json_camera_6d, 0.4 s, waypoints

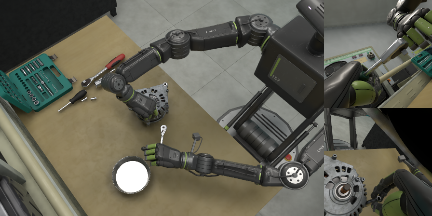R -59 22 1208, 0 49 87, 96 24 -13, 2, tips 14 38 123, 23 55 125, 6 56 124, -10 43 56, -22 42 51. L -69 164 1121, -88 15 45, 46 48 75, 0, tips 24 -67 106, 21 -45 62, 6 -40 64, -10 -39 62, -18 -34 50. Camera 1968, -1 -47 -88
{"right": {"position": [-0.059, 0.022, 1.208], "rotation": [0.270, -0.842, 0.467, 0.963, 0.235, -0.133], "gripper": 0.002, "thumb": [0.014, 0.038, 0.123], "index": [0.023, 0.055, 0.125], "middle": [0.006, 0.056, 0.124], "ring": [-0.010, 0.043, 0.056], "little": [-0.022, 0.042, 0.051]}, "left": {"position": [-0.069, 0.164, 1.121], "rotation": [0.102, -0.862, 0.496, 0.460, 0.483, 0.745], "gripper": 0.000, "thumb": [0.024, -0.067, 0.106], "index": [0.021, -0.045, 0.062], "middle": [0.006, -0.040, 0.064], "ring": [-0.010, -0.039, 0.062], "little": [-0.018, -0.034, 0.050]}}

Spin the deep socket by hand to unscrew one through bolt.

{"right": {"position": [-0.060, 0.020, 1.210], "rotation": [0.264, -0.845, 0.465, 0.965, 0.234, -0.123], "gripper": 0.000, "thumb": [0.017, 0.042, 0.122], "index": [0.022, 0.052, 0.124], "middle": [0.006, 0.054, 0.123], "ring": [-0.010, 0.043, 0.056], "little": [-0.022, 0.042, 0.051]}, "left": {"position": [-0.069, 0.163, 1.120], "rotation": [0.102, -0.862, 0.496, 0.463, 0.483, 0.744], "gripper": 0.000, "thumb": [0.026, -0.084, 0.090], "index": [0.020, -0.040, 0.060], "middle": [0.006, -0.040, 0.064], "ring": [-0.011, -0.041, 0.058], "little": [-0.016, -0.036, 0.049]}}
